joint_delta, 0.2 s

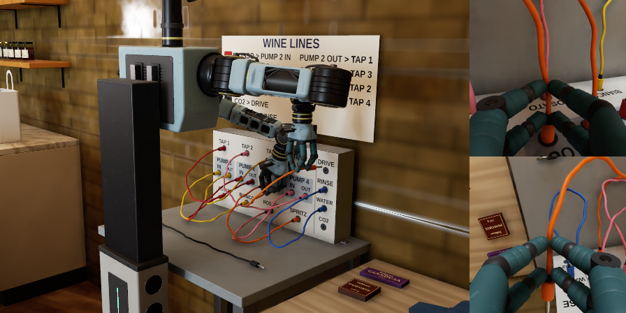R joints 78 81 -91 138 79 -83 -23, 322 -265 292, 0 0 -100, 17 99 0, 0, tips 19 -6 132, 19 10 132, -19 11 132, -19 -8 131. L joints 64 -12 -99 50 64 -91 -21, 440 -23 147, 1 36 -93, -3 93 36, 0, tips 19 7 132, 19 -9 132, -19 -8 130, -19 10 131. Torso joints 932. Base. Camera -905 -1302 663, 66 72 -21, 74 -68 1

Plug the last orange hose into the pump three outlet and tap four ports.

R500495500492502500497499t500508497i500489496m500492497r500508497 L501495500483496506490500t500487494i500518491m500514494r500484492 B500500500
